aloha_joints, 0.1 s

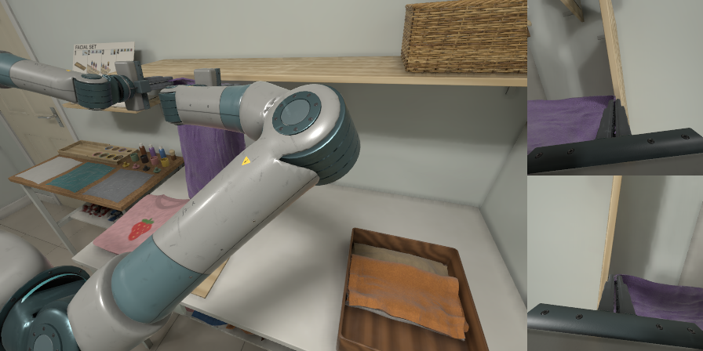R joints 141 45 -113 125 42 -71 4, 682 -220 1351, 99 -2 -12, -12 0 -99, 5. L joints 140 20 -109 114 48 -77 14, 687 30 1369, 99 -3 -12, 12 -1 99, 3. Torso joints 643. Base. Camera 2 -575 1533, 77 33 -54, 35 -93 -7
[2.443, 0.355, -1.904, 1.992, 0.832, -1.339, 0.237, 0.02, 2.461, 0.785, -1.981, 2.182, 0.735, -1.243, 0.072, 0.04, 0.643, 0.000, 0.000, 0.000]

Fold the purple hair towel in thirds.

[2.448, 0.356, -1.903, 1.991, 0.821, -1.342, 0.237, 0.00, 2.463, 0.787, -1.981, 2.188, 0.710, -1.249, 0.081, 0.02, 0.643, 0.000, 0.000, 0.000]
